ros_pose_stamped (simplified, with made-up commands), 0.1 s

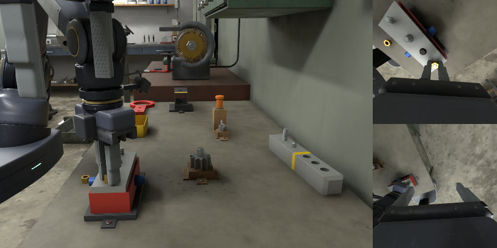R 530 -252 273, 0 0 -100, 0 -100 0, 110. L 466 -90 78, 0 0 -100, 87 -49 0, 16. Camera 721 -527 313, -25 93 -28, 97 26 -1
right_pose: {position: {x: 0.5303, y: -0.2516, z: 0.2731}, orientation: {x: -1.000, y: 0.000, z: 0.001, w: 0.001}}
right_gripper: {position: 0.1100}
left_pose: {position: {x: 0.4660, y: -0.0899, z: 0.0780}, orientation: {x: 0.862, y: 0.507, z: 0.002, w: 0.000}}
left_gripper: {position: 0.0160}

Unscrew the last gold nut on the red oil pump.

right_pose: {position: {x: 0.5303, y: -0.2516, z: 0.2731}, orientation: {x: -1.000, y: 0.000, z: 0.000, w: 0.000}}
left_pose: {position: {x: 0.4647, y: -0.0908, z: 0.0783}, orientation: {x: 0.704, y: 0.710, z: 0.002, w: -0.001}}
left_gripper: {position: 0.0000}
